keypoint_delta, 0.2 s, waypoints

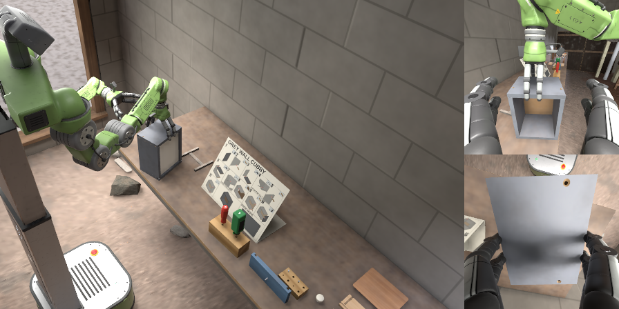R -238 1303 1565, 1 100 0, -83 1 56, 123, tips 18 -68 147, 18 72 147, -18 72 147, -18 -67 146. L -380 1231 1629, 84 9 -54, -54 1 -84, 126, tips 19 79 144, 18 -78 144, -18 -79 144, -18 78 144. Base. Camera 2340, 6 67 74, 100 -8 0

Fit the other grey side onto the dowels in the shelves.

R502508501485500505509499487t500546501i500430498m500429498r500570491 L503502504501499500501501499t500500500i500500500m500500500r500501499 B500500500
